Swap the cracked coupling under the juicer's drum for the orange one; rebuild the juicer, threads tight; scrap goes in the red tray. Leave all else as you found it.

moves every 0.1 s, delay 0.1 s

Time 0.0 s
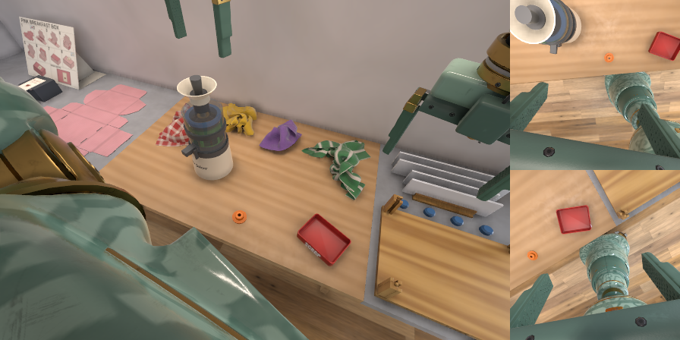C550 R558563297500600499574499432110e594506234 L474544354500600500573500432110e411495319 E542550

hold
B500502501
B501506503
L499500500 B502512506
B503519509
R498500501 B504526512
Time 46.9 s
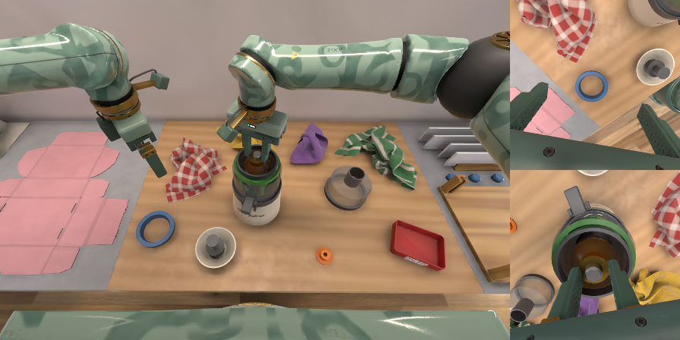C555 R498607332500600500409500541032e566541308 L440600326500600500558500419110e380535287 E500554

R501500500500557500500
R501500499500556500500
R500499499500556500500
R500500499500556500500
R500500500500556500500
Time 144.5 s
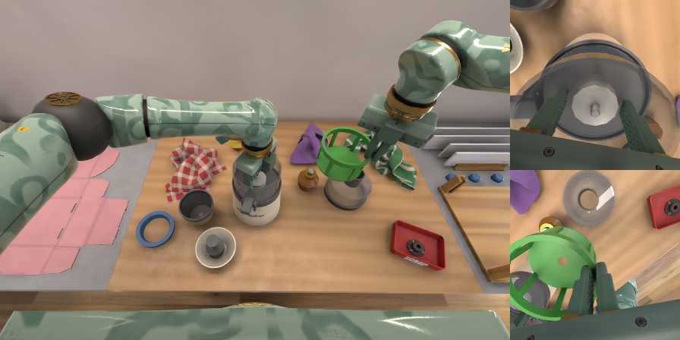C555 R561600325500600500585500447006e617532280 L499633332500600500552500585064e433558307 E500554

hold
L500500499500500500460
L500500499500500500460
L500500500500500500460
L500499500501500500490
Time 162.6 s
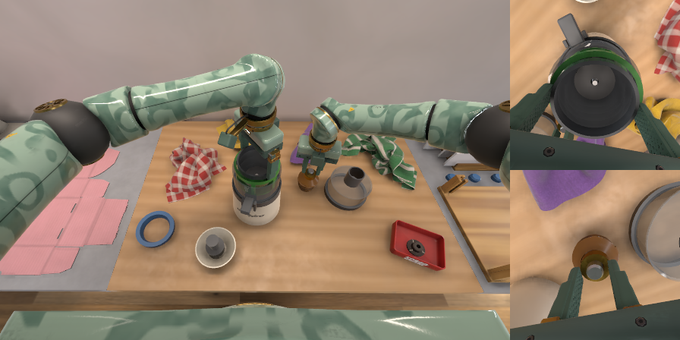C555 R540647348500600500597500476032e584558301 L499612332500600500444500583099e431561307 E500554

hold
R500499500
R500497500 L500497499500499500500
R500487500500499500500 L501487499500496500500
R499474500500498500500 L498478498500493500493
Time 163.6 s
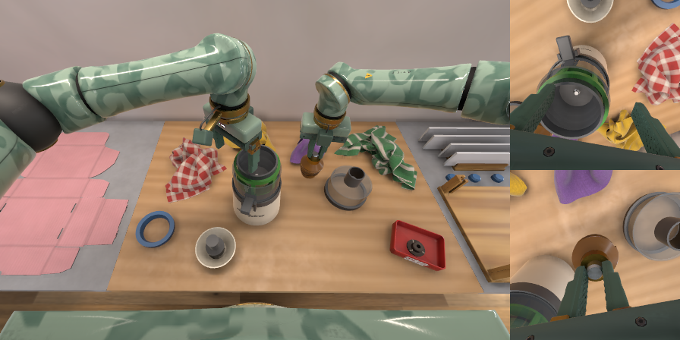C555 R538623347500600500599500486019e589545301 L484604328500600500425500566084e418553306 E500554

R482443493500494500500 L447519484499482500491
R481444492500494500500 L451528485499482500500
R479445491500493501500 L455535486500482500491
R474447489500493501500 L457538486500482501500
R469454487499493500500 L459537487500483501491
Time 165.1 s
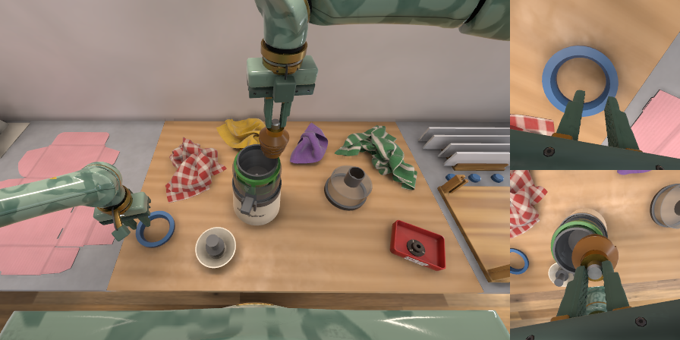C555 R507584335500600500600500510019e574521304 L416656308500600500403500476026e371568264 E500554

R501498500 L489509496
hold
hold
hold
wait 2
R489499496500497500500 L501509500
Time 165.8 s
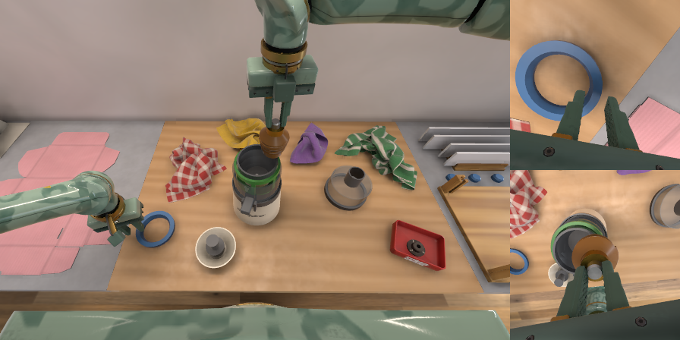C555 R508584335500600500600500510019e574521304 L412660307500600500404500471026e369568261 E500554

R478501492500493500500 L501518499
R475512491500489500500 L500522499
R481525493500487500500 L499518499
R490537496500487500500 L500510500
R498540498500488500500 L501503500
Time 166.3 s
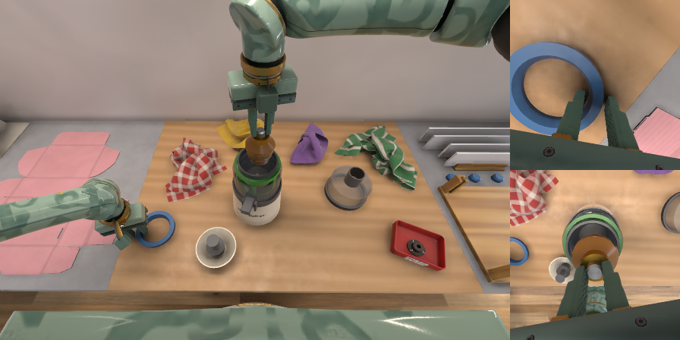C555 R499590332500600500597500524019e567524306 L412668307500600499404500471026e372572262 E500554

R500535499500491500500
R500526499501494500500
R500515499
R501509499
hold
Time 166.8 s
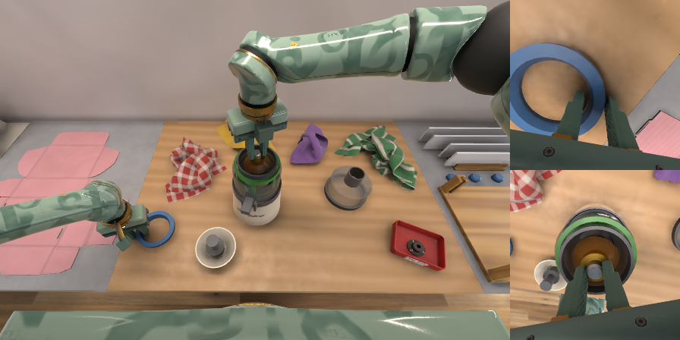C555 R498605331500600500593500537019e565532308 L412668307500600500404500471026e372573262 E500554

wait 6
L500500501
hold
hold
hold
L499500501500499500474
hold
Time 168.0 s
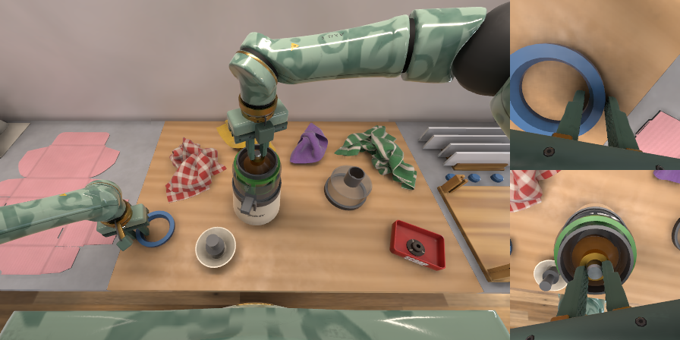C555 R498605332500600501593500537019e565532308 L412668307500600500404500471026e372573263 E500554

L500500500500500500500
hold
R500504500499512500500e500510501 L500494500
R500504500499533500500e501513501 L500483500
R500504500500549500500e503510500 L504469504
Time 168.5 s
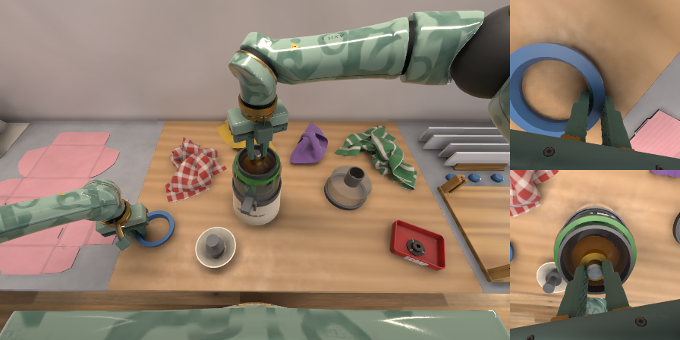C555 R498605332500600500597500526019e565533308 L412667307500600500404500471016e372572262 E500554

R500504500500555501500 L510458508
R500504500500556501500 L516451513
R501504500500556501500 L521451516
R501504500500556501500 L523451519
R501504500500556501500 L523451519
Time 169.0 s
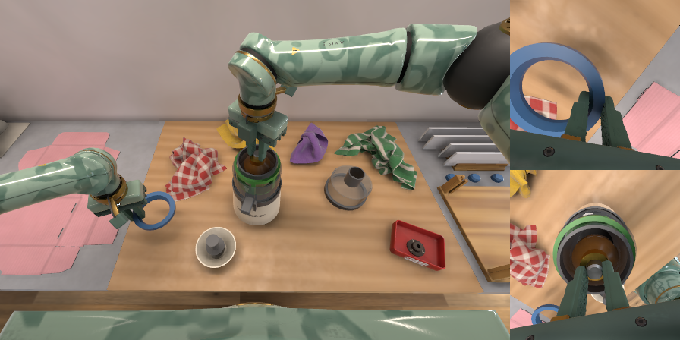C555 R498606332500600500582500442019e566537308 L418647312500600500404500471016e370565265 E500554

R501504500500556501500 L523450519
R501504500500556500500e503517499 L523451518
R502504500499556500500 L523452518
R502504500499557501500 L523453518
R502504499500556501500 L520459515
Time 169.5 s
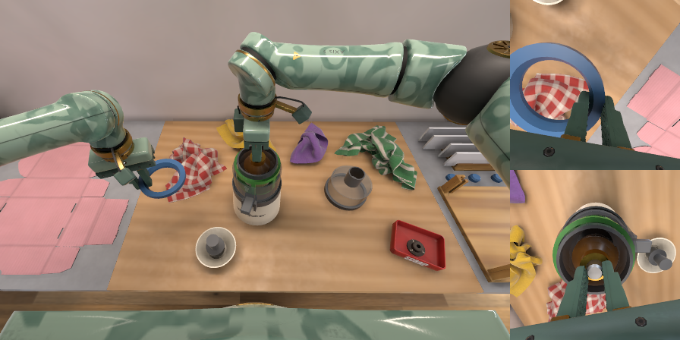C555 R498606332500600500486500401019e566543308 L431619322500600500404500471016e374558276 E500554

R502504499499556500500 L515468512
R502504499499556500500 L509480507
R502504499499556500500
R502504499499556500500
R502504498499557500500e499519497
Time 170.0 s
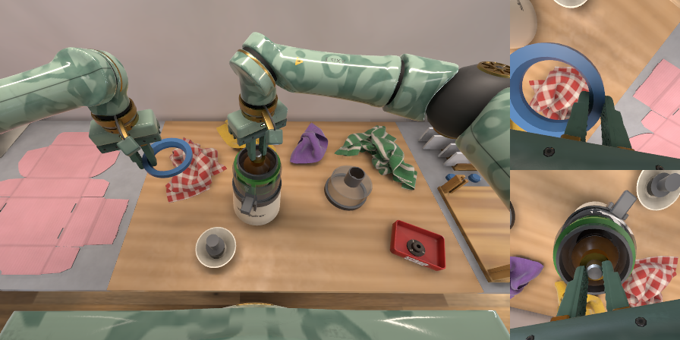C555 R498606332500600501409500458019e567549307 L436607327500600500404500471016e379552283 E500554

R502504498499556500500e499520497
R502504498499557500500 L501499500
R501504498499556500500e500510498
R501503498499557501500e501507498
R501503498499556501500e501504499
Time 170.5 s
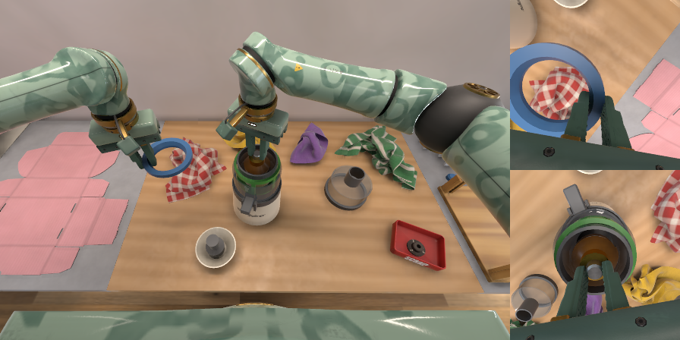C555 R498605332500600501410500545019e566555306 L436607327500600500404500471016e379552283 E500554

R501503499499555500500e501502499 L500500500
R501503499499556500500e500503499
R501503499500557500500e500503499
R501503499500556500500e501502500
R501503499499556500500
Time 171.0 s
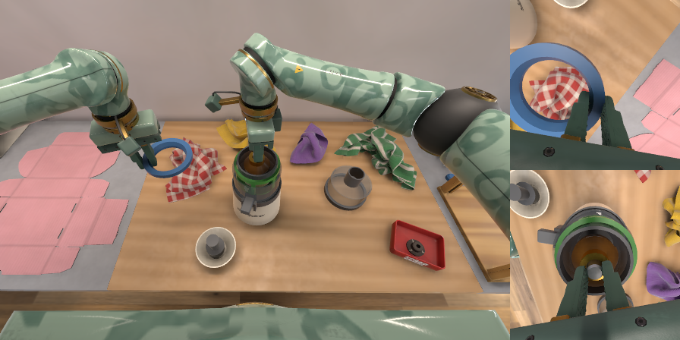C555 R498606332500600500499500600019e566557306 L436607327500600500404500471016e379553283 E500554

R501503499499544500500
R501503499500523500500
hold
hold
R501504500499501500513
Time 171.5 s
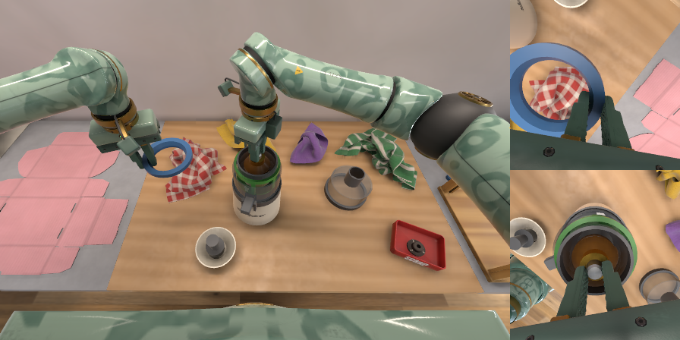C555 R498605332500600501546500589019e566558306 L436607327500600500404500471016e378552283 E500554

hold
R500501500500497500500
R500499499501478500500
R500498499500458500500
R500499500500447500500
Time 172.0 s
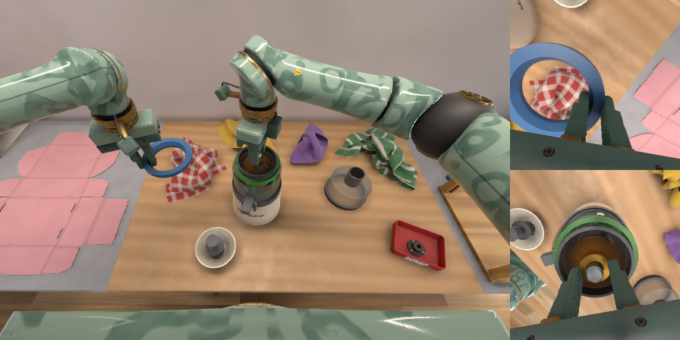C555 R498606331500600500527500596032e566558306 L436607327500600500404500471016e379552283 E500554

R500499500500446500500
R500499499500445501500
R500499499500445501500
R500499500500444500500
R500499500500445500500
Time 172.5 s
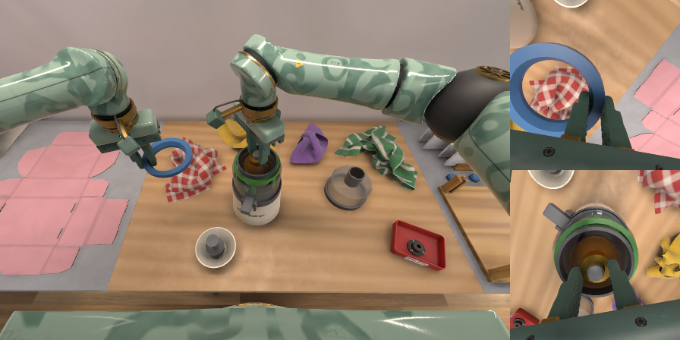C555 R498606331500600500435500576032e567550307 L436607327500600500404500471016e378552283 E500554

R500499499500445500500
R500500499500445500500
R500500499500446500500
R500499500500446500500
R500499500501445501500
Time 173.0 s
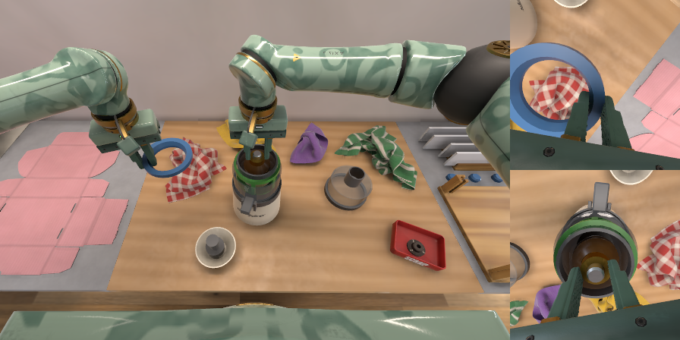C555 R498606331500600500401500487032e566543308 L436607327500600500404500471016e378552283 E500554

R500499500500444501500
R500499499500445500500
R500499499500445500500
R500500499500445500500
R500500500500445500500e498495500
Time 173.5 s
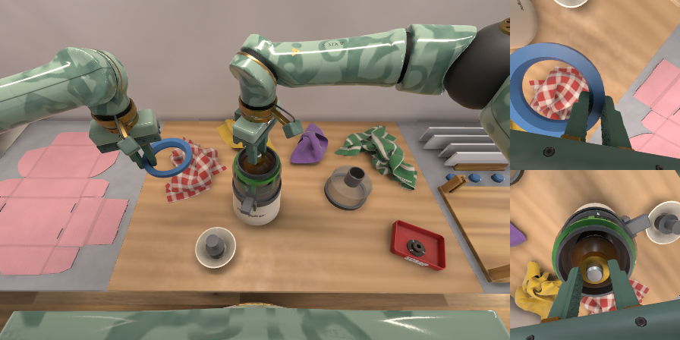C555 R498606331500600500457500409032e566537308 L436607327500600500404500471016e379552283 E500554

R500499500500445500500
R500499499500444500500
R500499499501445500500
R500500499500445500500
R500500500500445500500
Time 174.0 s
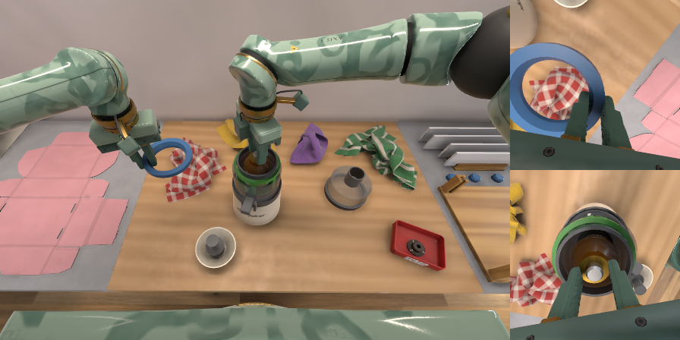C555 R498606331500600500544500410032e565534308 L436607327500600500404500471016e378552283 E500554

R500499500500445500500
R500499500500444500500
R500499499500444500500
R500499499500445500500
R500500499500448500500
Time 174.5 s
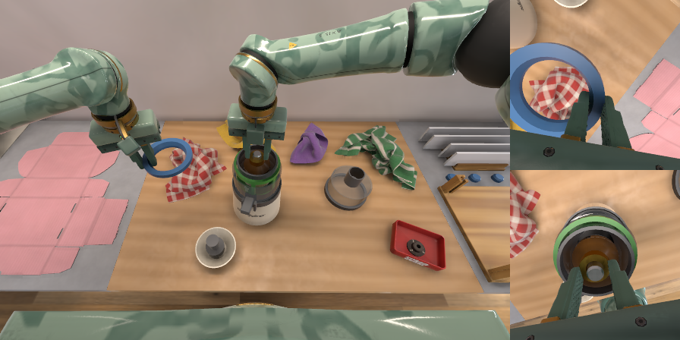C555 R498606332500600500600500498032e564530308 L436607327500600500404500471016e379552283 E500554

R500500500500467500500
hold
hold
R500499499500500500500
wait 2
R500500499500500500468
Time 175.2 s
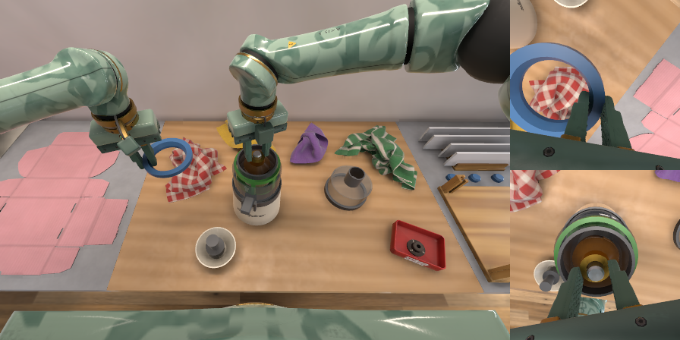C555 R498606332500600500593500537032e563528307 L436607327500600500404500471016e378552283 E500554

hold
hold
hold
R500500499500504500500
R500500499500522500500
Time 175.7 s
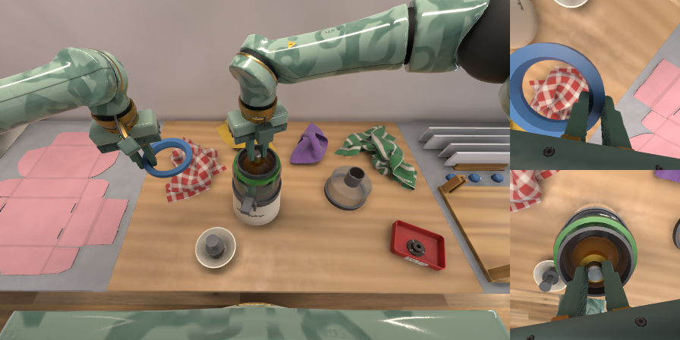C555 R498606332500600500593500537019e563528307 L436607327500600500404500471016e378552283 E500554

R500500499500542500500
R500500499500552500500
R500500499500555500500e502509501
R500500499500555500500
R500500499500555501500
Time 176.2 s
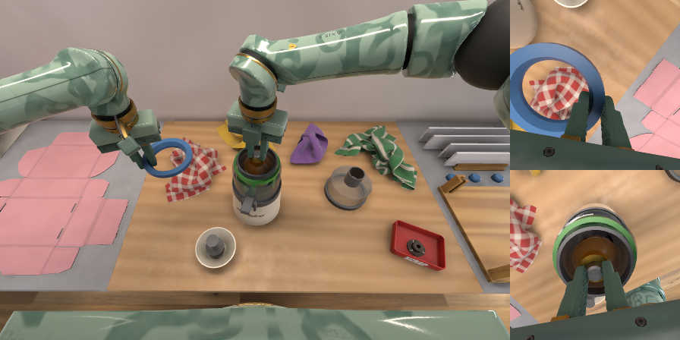C555 R498606332500600500595500468019e564530308 L436607327500600500404500471016e378552283 E500554

R500500499499555501500
R500500499500555501500
R500500499500555500500
R500500499500554500500
R500500499500555500500
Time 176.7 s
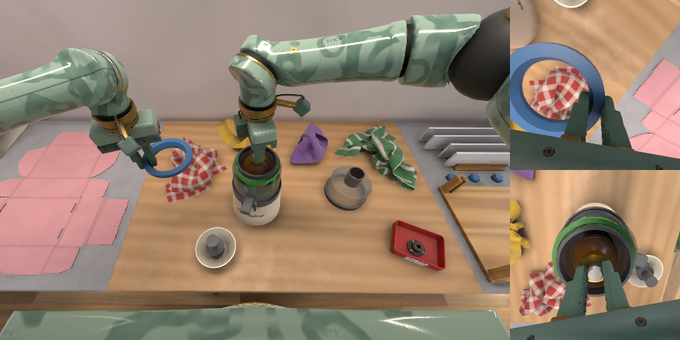C555 R498607331500600500526500403019e565534308 L436607327500600500404500471016e378553283 E500554

R500500499500555501500
R500500499500555501500
R500500499500555500500e502513500
R501500499499555500500
R501501499499555500500
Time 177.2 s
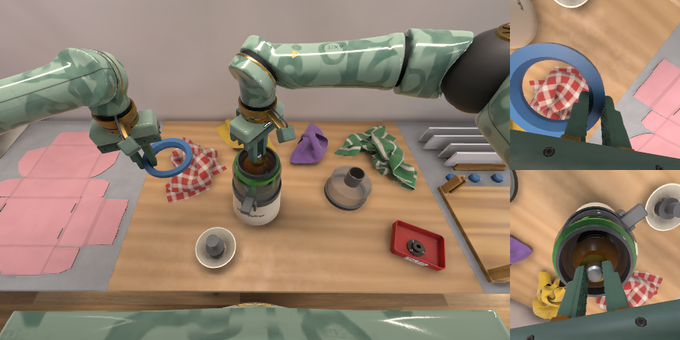C555 R498607331500600500426501433019e566539308 L436607327500600500404500471016e379552283 E500554

R501501499500555501500
R501501499500555501500
R501501499499555501500
R501501499499556501500
R501501499500555500500
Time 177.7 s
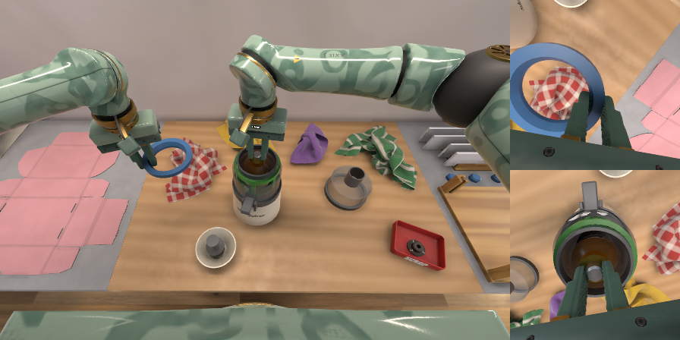C555 R498607332500600500401500516019e567544308 L436607327500600500404500471016e379552283 E500554

R501501499500554500500
R501501499500555500500
R501501499500555500500
R501501499500555500500e500518497
R501501499500555501500
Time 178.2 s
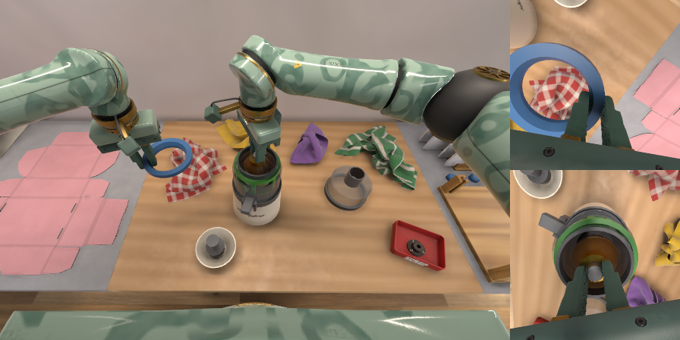C555 R498607332500600500468500595019e567550307 L436607327500600500404500471016e379552283 E500554

R502501499500555501500
R502501499500552500500
R502501499499533500500
R502501499499514500500
hold
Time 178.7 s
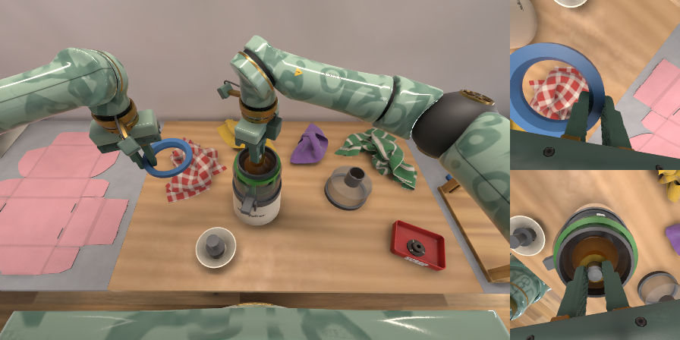C555 R498606332500600501545500589019e566558306 L436607327500600500404500471016e379553283 E500554

hold
R502501499499499500513
hold
hold
R500500500
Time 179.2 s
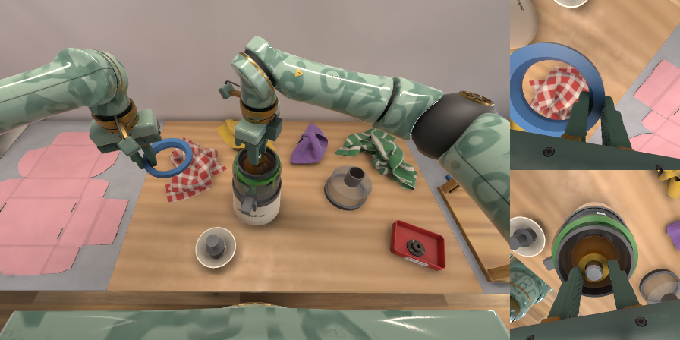C555 R498607331500600500546500589032e566558306 L436607327500600500404500471016e378553283 E500554

R499500500500496500500
R499499499500478500500
R500499499500458500500
R501499500500446500500
R500499500500444500500
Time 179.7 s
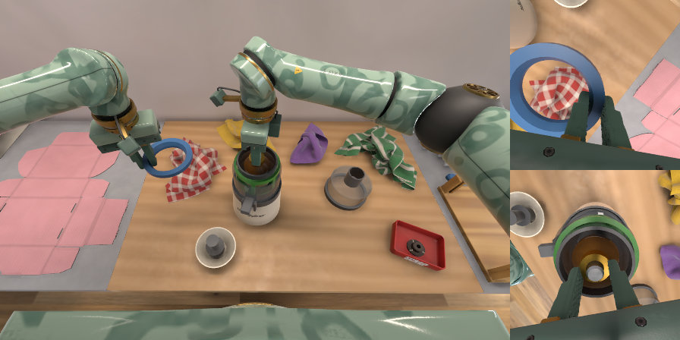C555 R498607331500600500507500600032e566556306 L436607327500600500404500471016e379553283 E500554

R500499500500445501500
R500499499500445501500
R500499499501445500500
R499499500501445500500
R499499500500445500500
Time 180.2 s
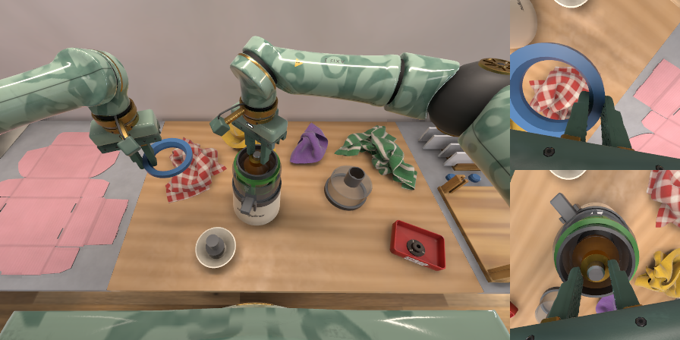C555 R498607331500600500419500559032e567548307 L436607327500600500404500471016e378553283 E500554

R500499499500446500500
R500499499500445500500
R500500500500445500500e500493500
R500500500500445500500
R500499500500444500500
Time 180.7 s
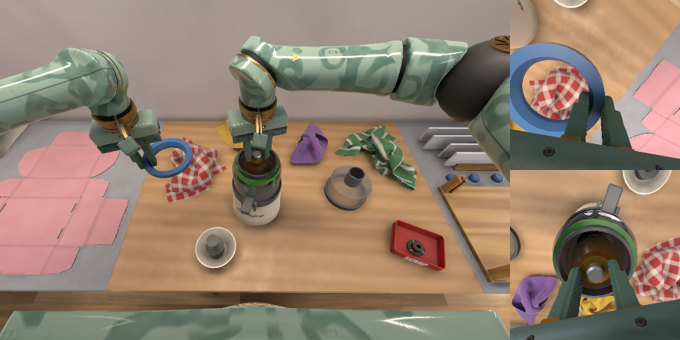C555 R498607332500600500406500465032e566542308 L436607327500600500404500471016e379553283 E500554

R500499499500445500500
R500499499500444500500
R500499500500445500500
R500499500500445500500
R500499499500444500500
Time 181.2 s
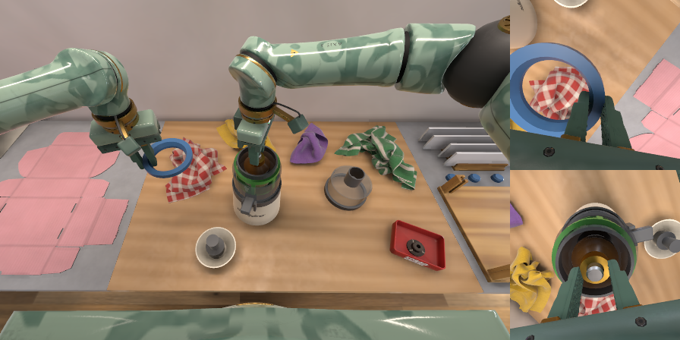C555 R498607332501600500479500402032e565537308 L436607327500600500404500471016e379553283 E500554

R500500499500445501500
R500500499500445500500
R500499500500445500500
R500499500500445500500
R500499500500444500500
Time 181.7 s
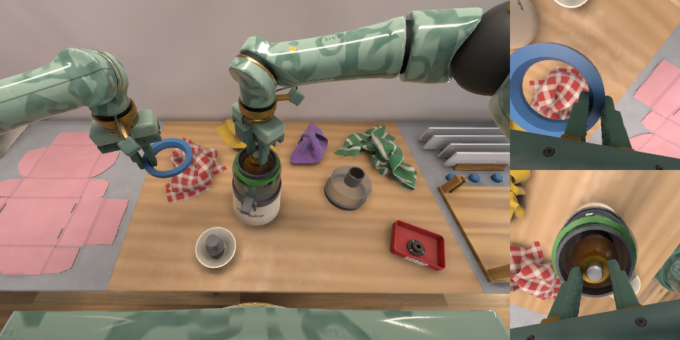C555 R498607332500600500571500429032e564532308 L436607327500600500404500471016e379553283 E500554

R500500499500445500500
R500499499500444500500
R500499499500445500500
R500499499500448500500
R500500500501467500500
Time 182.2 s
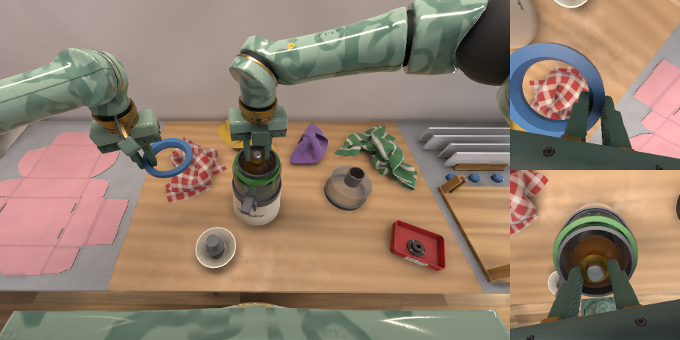C555 R498607331500600500598500521032e563529307 L436607327500600500404500471016e379553283 E500554

R500500500500487500500
R500500499500498500500
R500499499
hold
hold
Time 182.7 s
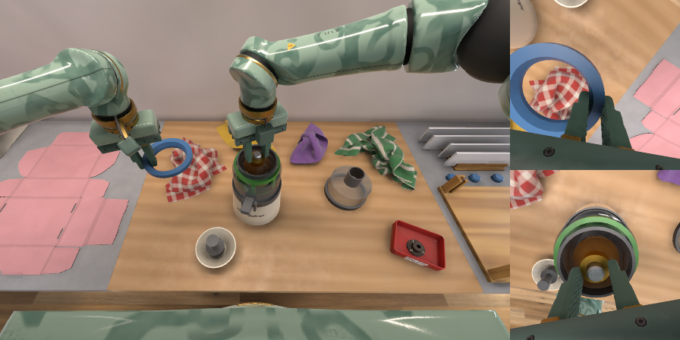C555 R498607332500600500592500540032e563528307 L436607327500600500404500471016e379553283 E500554

hold
R500500500500500500468
hold
hold
hold
R500500499500512500500e501506501
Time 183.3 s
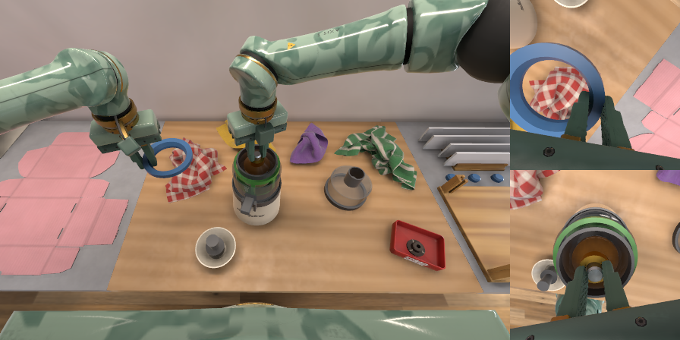C555 R498607332500600500592500540019e563528307 L436607327500600500404500471016e378553283 E500554

R500500499500533500500
R500500499500549500500
R500500499500554500500
R500500499500555500500
R500500499500556501500
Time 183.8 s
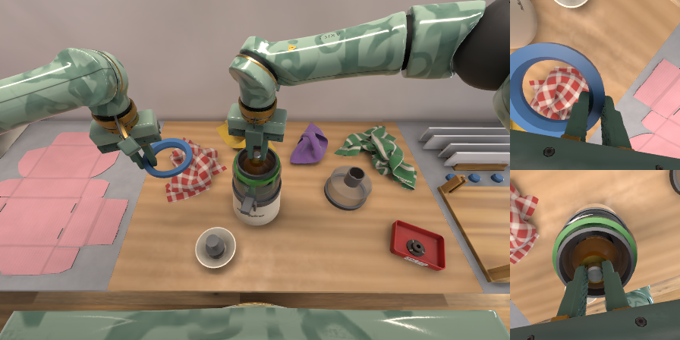C555 R498607332500600500596500472019e564531308 L436607327500600500404500471016e378553283 E500554

R500500499500556501500
R500500499500555501500
R500500499500555501500
R500500499500554501500
R500500499500555501500
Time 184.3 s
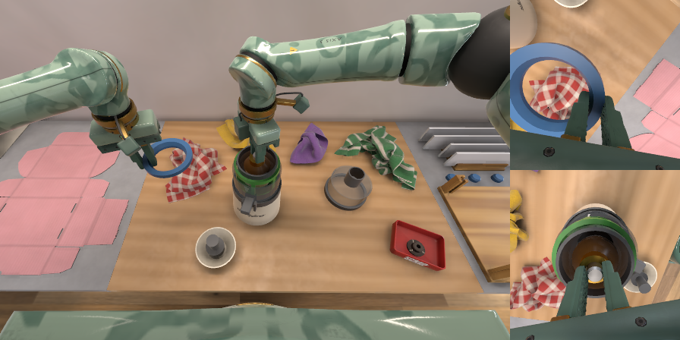C555 R498607332501600500528500404019e565534308 L436607327500600500404500471016e379553283 E500554

R500500499500556501500
R500500499500556501500
R500500500500555500500
R500500500500555500500
R500500500500556500500e502514500
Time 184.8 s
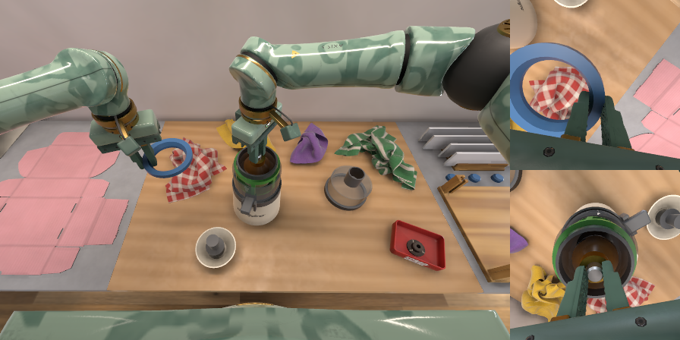C555 R498607332500600500435500424019e566538308 L436607327500600500404500471016e378553283 E500554

R500500500500556501500
R500500500500556501500
R501500500500555501500
R501500500500555501500
R501501500500555501500
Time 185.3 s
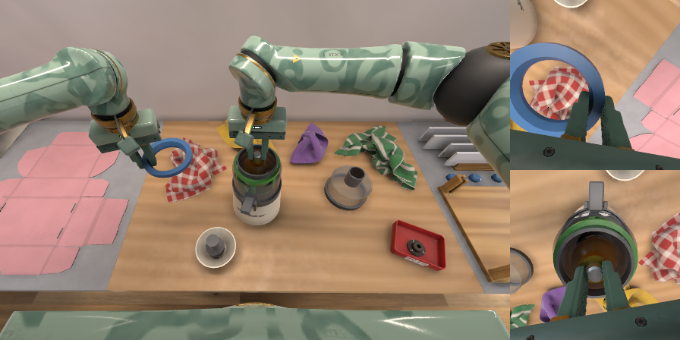C555 R498607331501600500401501514019e567544308 L436607327500600500404500471016e379552283 E500554

R501501500500555501500
R501501500500555501500
R501501500500555500500
R502501500500555500500
R502501500500556500500
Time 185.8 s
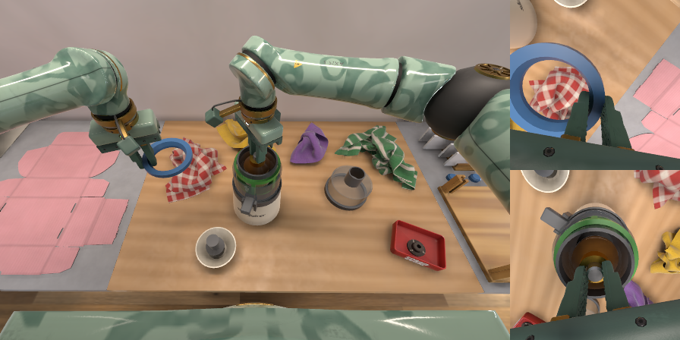C555 R498607332500600500458500591019e567550307 L436607327500600500404500471016e379552283 E500554

R502501500500555500500
R502501499500555500500
R502501499500543500500
R502501499500522500500
hold
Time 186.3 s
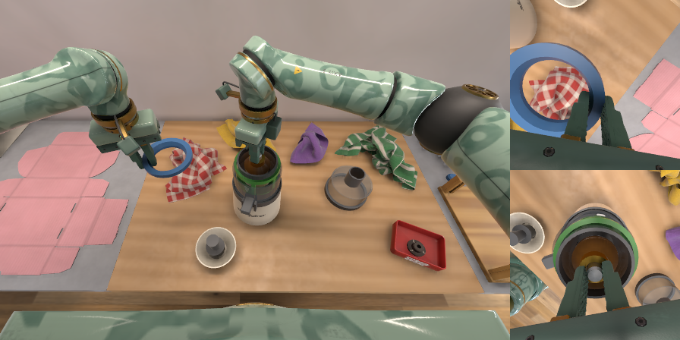C555 R498607331500600500540500592019e566556306 L436607327500600500404500471016e379552283 E500554

hold
R502501499500499500513
hold
hold
hold
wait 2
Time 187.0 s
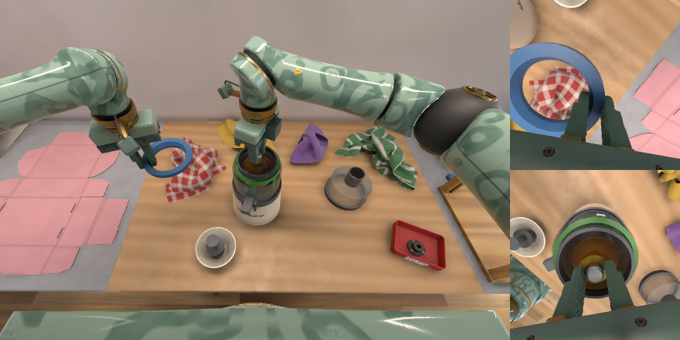C555 R498607332500600500545500589032e567557306 L436607327500600500404500471016e379552283 E500554

R500499499500496500500
R500499499500479500500e500498500
R500499500500461500500
R500500500500451500500
R500499500500449500500
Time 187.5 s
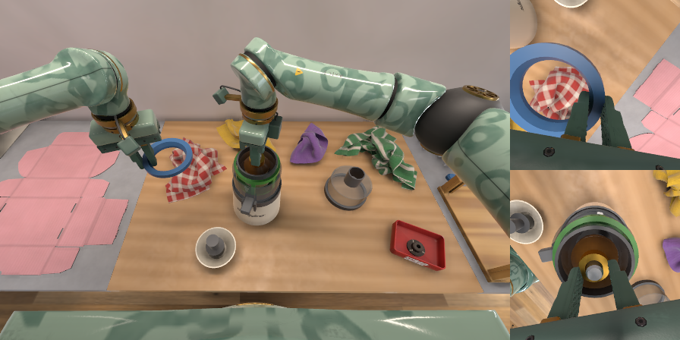C555 R498607332500600500518500598032e567556306 L436607327500600500404500471016e379553283 E500554

R499499499500449500500
R499499499500449500500
R500499499500449500500
R500499500500449500500
R500500500500450500500
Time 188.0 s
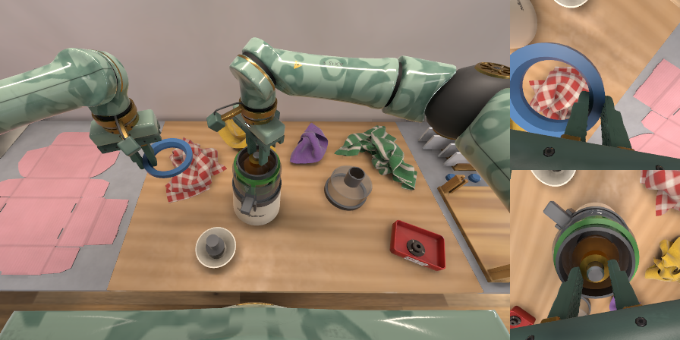C555 R498607331500600500432500574032e567549307 L436607327500600500404500471016e379553283 E500554

R500499500500449500500
R500499499500449500500
R500499499500449500500
R500499500500449500500
R500499500500449501500
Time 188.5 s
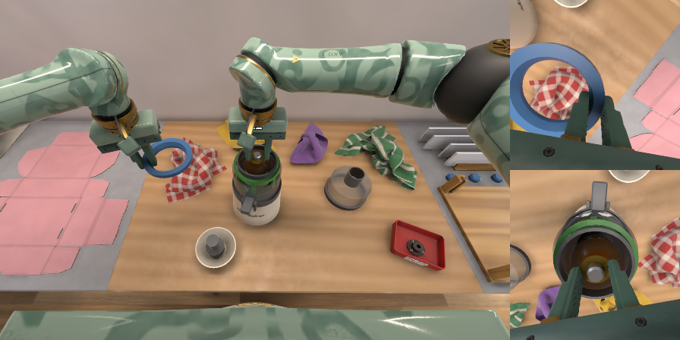C555 R498607331501600500400501500032e566542308 L436607327500600500404500471016e379553283 E500554

R500499500500449501500
R500500499500452500500e500495500
R500499499500469500500
R500500499
hold
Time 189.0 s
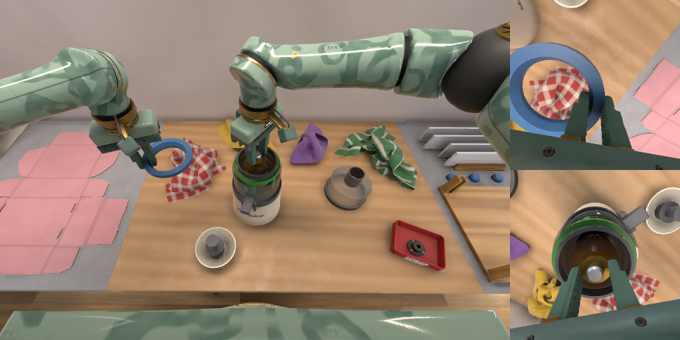C555 R498607332500600500436500423032e566539308 L436607327500600500404500471016e378552283 E500554

hold
hold
R500500500500500500468
hold
hold
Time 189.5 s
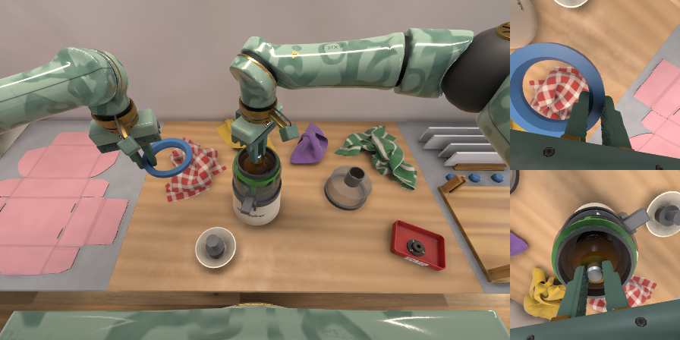C555 R498607332500600500439500421019e566539308 L436607327500600500404500471016e378552283 E500554

hold
R500499499500503500500
R500500499500520500500
R501500499500539500500
R501500499500549500500
R501500500500551500500
